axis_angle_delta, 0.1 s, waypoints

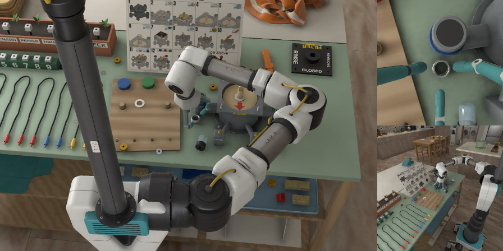R 537 -151 49, 26 -10 -96, -67 -74 -10, 44, tips 0 -29 200, 25 14 200, -25 14 199. Base. Camera -456 -204 1411, 57 4 -82, 4 -100 -2

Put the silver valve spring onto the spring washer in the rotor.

position: 0.2 -0.3 -0.5; rotation: -0.54 0.80 0.25 0.3; gripper: 4.2; thumb: 0.0 0.1 0.0; index: -0.2 -0.1 0.0; middle: 0.1 -0.1 0.0
base: 0.0 0.0 0.0
